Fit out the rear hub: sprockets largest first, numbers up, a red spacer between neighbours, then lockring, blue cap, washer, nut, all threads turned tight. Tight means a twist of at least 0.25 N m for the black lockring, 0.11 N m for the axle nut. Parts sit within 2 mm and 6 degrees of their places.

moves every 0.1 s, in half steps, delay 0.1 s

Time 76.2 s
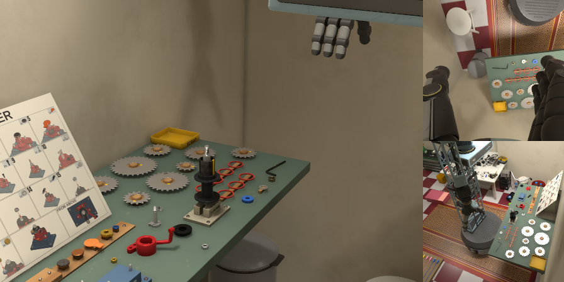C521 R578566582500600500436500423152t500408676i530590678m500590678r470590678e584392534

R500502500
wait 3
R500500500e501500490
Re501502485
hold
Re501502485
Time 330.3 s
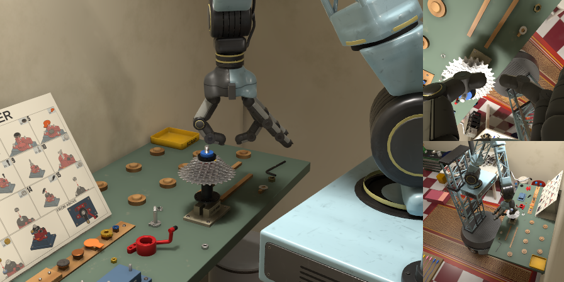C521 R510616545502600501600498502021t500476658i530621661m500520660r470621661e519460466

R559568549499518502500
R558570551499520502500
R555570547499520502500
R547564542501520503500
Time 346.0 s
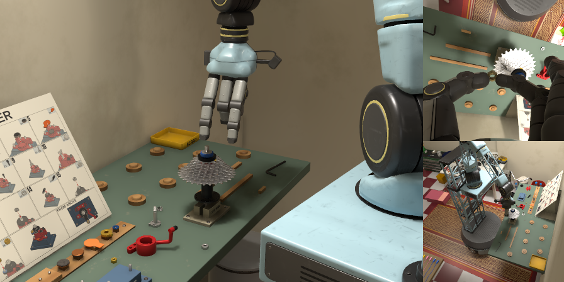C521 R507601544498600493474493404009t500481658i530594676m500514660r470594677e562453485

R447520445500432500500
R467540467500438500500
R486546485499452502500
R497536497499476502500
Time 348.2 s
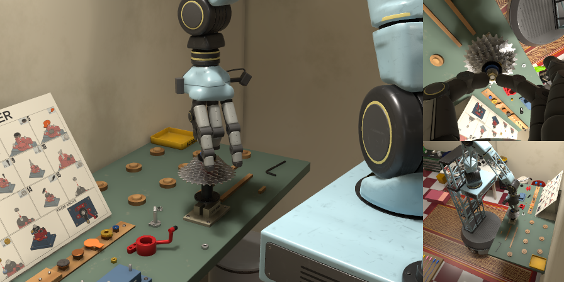C521 R495612532501600493535493406009t500481658i530594676m500514660r470594677e557456492

R498504499504566501500t500512493m500481488r500502499
R498504499504578499500t500513493m500480488r500501499
R498504499504578499500i500500501
R498502499504578499500i500499500r500499500
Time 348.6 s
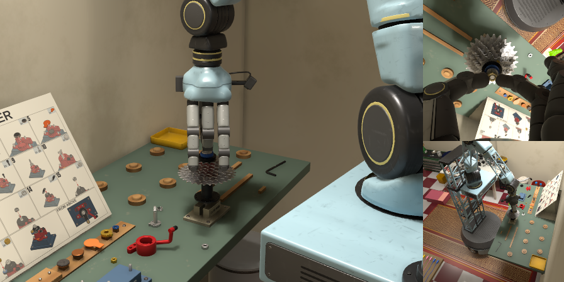C521 R495612532499600495498495400009t500481658i530595676m500514660r470595676e556455489

R498502499505580498500
R497502501503578497500
R497502501503578499500
R497502501501578498500
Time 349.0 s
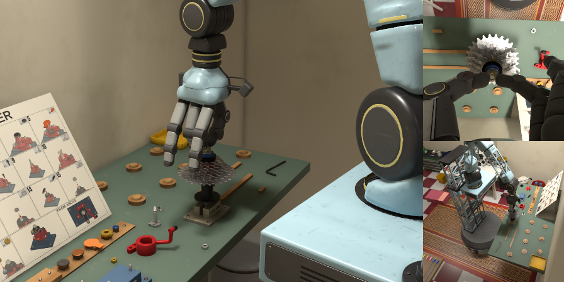C521 R495612532499600499442499418009t500481659i530594676m500513660r470594676e552454484

R499502502500578500500
R499502502500578500500
R499502502500578500500
R499502502500576500500
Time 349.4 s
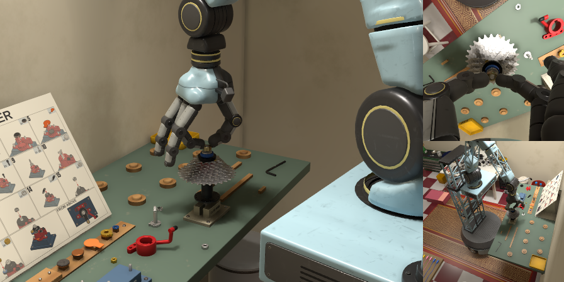C521 R495612532500600500407500464009t500481659i530594676m500513660r470594676e549454481

R500502500500576500500
R500502500500576500500
R500502500500578500500
R500502500500578500500
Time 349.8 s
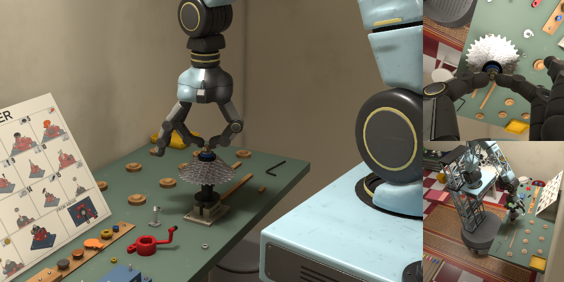C521 R495612533500600500402500521009t500481659i530594676m500513660r470594676e546454479

R500502500500578500500
R500502500499576502500
R500502500499576502500
R500504500500578500500
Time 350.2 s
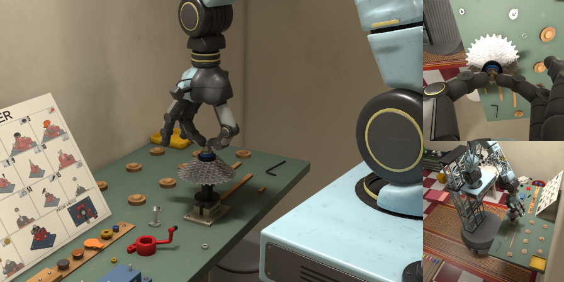C521 R495612533500600500430500571009t500481659i530594676m500513660r470594676e543454477

R501504498500578500500
R501504498500578500500
R501504498500578500500
R501504498500576500500
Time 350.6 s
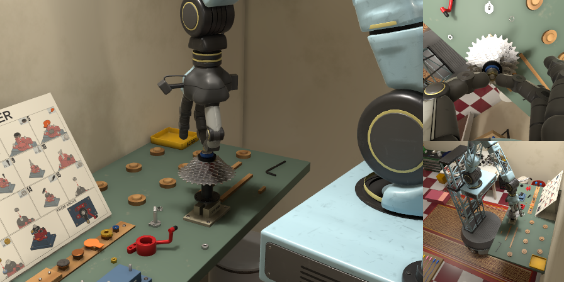C521 R495612533499600500481500598009t500481659i530594676m500513660r470594676e541454475

R501504498500576500500
R499504497500578500500
R499504497500578500500
R499504497500578500500
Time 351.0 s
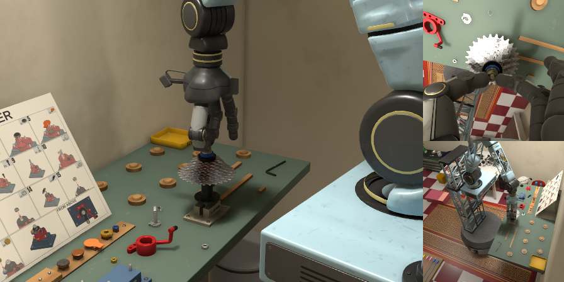C521 R496612533500600500539500592009t500481659i530594676m500514660r470594676e538454472

R499504497500578500500
R499504497500576500500e481502483
R499504497500576500500
R499504497500578500500
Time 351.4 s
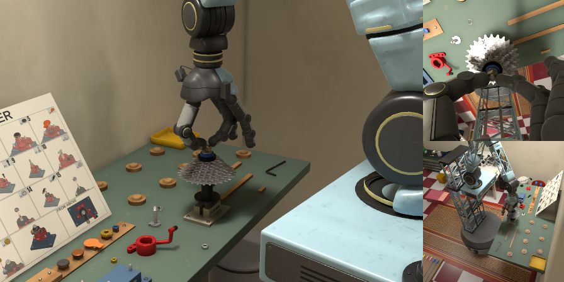C521 R496612533500600500583500556009t500481659i530594676m500513660r470594676e535454469

R499504497498578499500
R499504497498576499500
R499504497500576500500
R499504497500578500500
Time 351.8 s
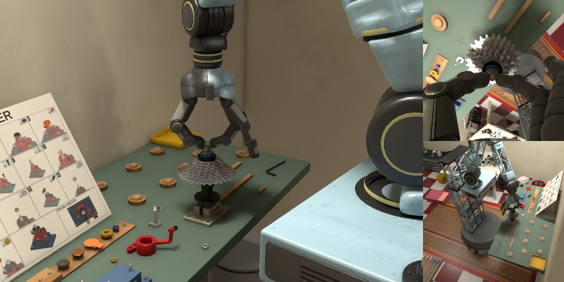C521 R496612532500600499600500501009t500481659i530594676m500514660r470594676e531455466

R499504497500578500500t500510494m500485492
R499504497500578500500t500504498m500494497
R499504497500572500500t500499500m500500501
R498504499500544500500m500501500
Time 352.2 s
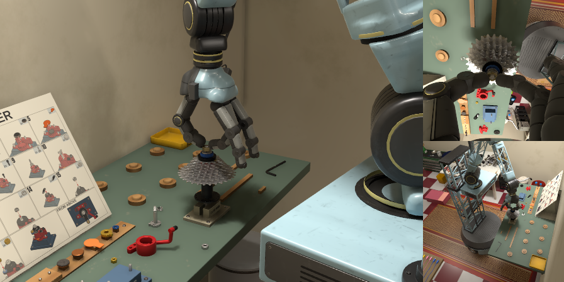C521 R496612532499600500584501445009t500481659i530594676m500513660r470594676e527456463

R498504499500516500500t500499500m500502500
Rt500498500
Rt500496500i500504498m500504500r500504498
Rt500495500i500512494m500506500r500513494
